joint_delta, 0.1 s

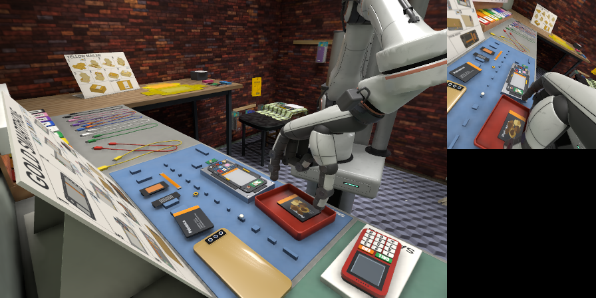R joints -19 17 95 -66 109 106, 567 28 58, 13 -5 -99, -41 -91 0, 69, tips 21 5 176, 22 130 178, 9 62 105, -14 58 94, -30 55 85. Torso joints 369. Base. Camera 1014 154 344, -75 -52 -41, -57 82 -1

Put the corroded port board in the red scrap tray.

R506494508499494499483t500513500i500488500m500500500r500500500l500500500 B500500500
